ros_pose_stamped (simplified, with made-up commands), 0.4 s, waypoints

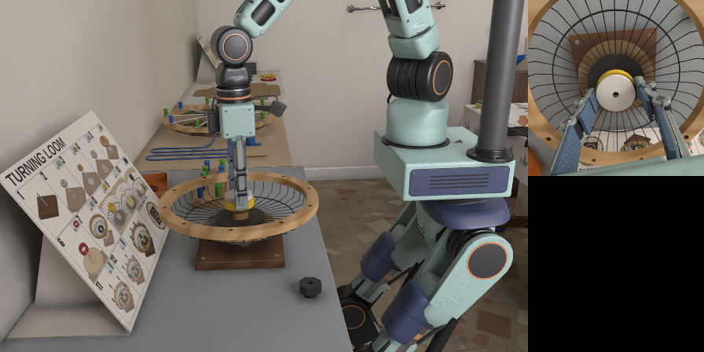R 427 178 123, 0 0 -100, -18 98 0, 58. Base. Camera 384 1102 487, -1 -94 -34, -100 2 -3
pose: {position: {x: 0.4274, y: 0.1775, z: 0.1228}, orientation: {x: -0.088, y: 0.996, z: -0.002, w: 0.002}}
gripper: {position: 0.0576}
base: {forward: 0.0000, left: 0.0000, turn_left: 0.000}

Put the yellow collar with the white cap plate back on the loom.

pose: {position: {x: 0.4278, y: 0.1774, z: 0.1191}, orientation: {x: -0.088, y: 0.996, z: -0.002, w: 0.003}}
gripper: {position: 0.0484}
base: {forward: -0.0001, left: 0.0000, turn_left: 0.000}
